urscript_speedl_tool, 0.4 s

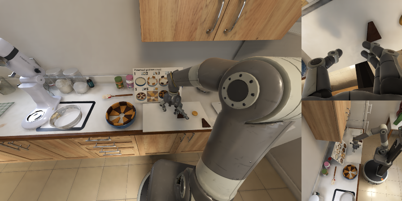R 144 601 454, 4 100 -1, 93 -4 -37, 56, tips 0 -40 176, 30 38 178, 0 39 178, -30 125 157. Base. Head 11 47. Camera 694, 0 73 68, 100 0 0

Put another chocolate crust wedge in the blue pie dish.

speedl(in_tool([0.057, 0.182, 0.036, 0.10, -0.01, 0.24]), a=5)
rq_move(161)
set_thumb([0.000, 0.000, 0.000])
set_index([0.000, 0.000, 0.000])
set_middle([0.000, 0.000, 0.000])
set_ring([0.000, 0.000, 0.000])
set_base([0.000, 0.000, 0.000])
set_head([0.00, 0.00])
